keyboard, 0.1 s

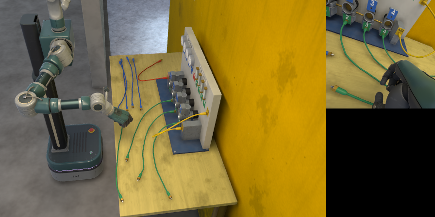R -156 1218 1188, 3 97 24, 99 0 -10, 7, tips 18 31 106, 18 63 108, 6 43 74, -10 40 66, -21 39 59. Base. Camera 1295, 3 68 73, 100 -5 0

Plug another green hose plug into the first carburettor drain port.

B -1 17 0.0
